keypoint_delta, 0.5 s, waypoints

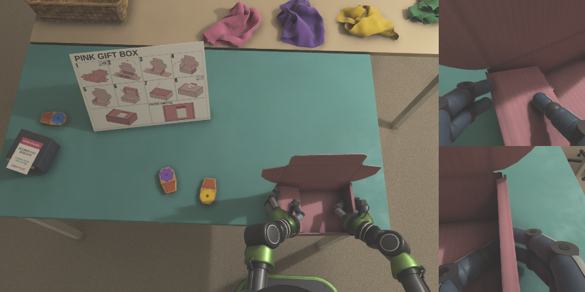R 424 1283 293, 7 69 72, 100 -8 -2, 3, tips 0 -16 143, 12 5 145, -12 4 145. L 201 1226 287, 13 68 73, 90 24 -38, 46, tips 0 33 146, 12 -30 147, -12 -30 147. Base. Camera 1309, 0 93 36, 100 0 0

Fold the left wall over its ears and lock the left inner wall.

R499512495504493508495494508t500524487i500480489m500480488 L512542502463487532441506479t500499499i500500500m500500500 B500500500
